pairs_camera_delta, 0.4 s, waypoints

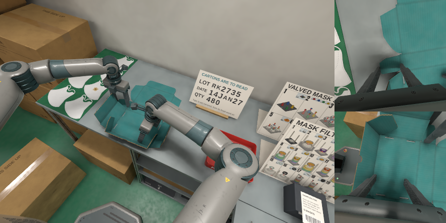R -117 104 829, -29 50 82, 36 -73 58, 99. L -266 -53 932, -2 61 79, 93 30 -21, 71. Base. Camera 750, 7 -60 -80

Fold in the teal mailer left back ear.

R: position x=+0 y=+7 z=+12 rotation rx=+0.1 ry=+0.0 rz=+0.0 grip=+1 | L: position x=-3 y=+2 z=+6 rotation rx=-0.3 ry=+0.4 rz=-0.1 grip=-1 | base forward=+0 left=+0 turn_left=+0.0
